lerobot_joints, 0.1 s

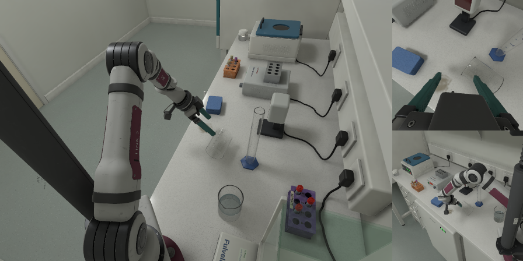R joints -61 49 90 -64 53 101, 351 356 72, 53 -16 -83, -30 -96 -1, 80. Camera 89 -174 658, 25 65 -72, 90 -42 -7
{"j1.pos": -60.6, "j2.pos": 48.8, "j3.pos": 89.9, "j4.pos": -63.7, "j5.pos": 52.6, "j6.pos": 101.4, "grip.pos": 100}

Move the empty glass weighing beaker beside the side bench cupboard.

{"j1.pos": -56.5, "j2.pos": 43.9, "j3.pos": 93.4, "j4.pos": -51.9, "j5.pos": 45.7, "j6.pos": 86.5, "grip.pos": 100}
